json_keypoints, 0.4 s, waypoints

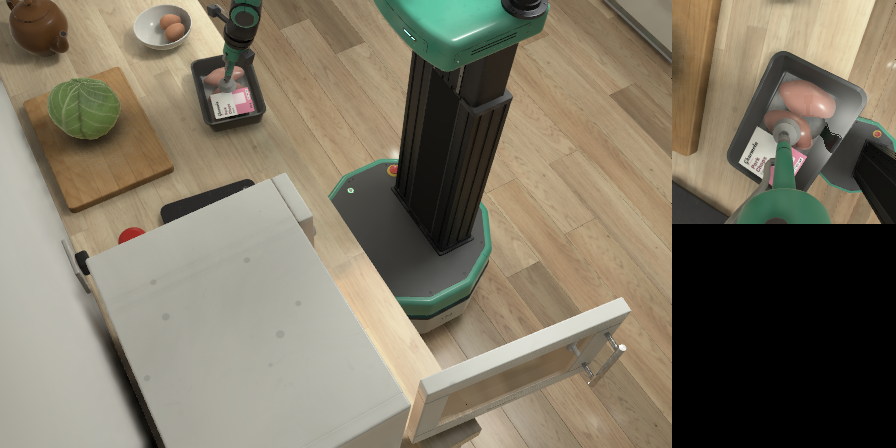R 430 -235 34, 25 -15 -96, -92 -34 -19, 0. Camera 796 978 1404, -26 -46 -85, -87 49 0
{"arm": {"points": [400.2, -217.0, 149.1, 439.2, -231.9, 36.1, 420.7, -238.6, 32.4]}}

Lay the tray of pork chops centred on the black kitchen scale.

{"arm": {"points": [405.2, -220.7, 201.5, 440.6, -233.6, 87.1, 422.0, -240.2, 83.8]}}
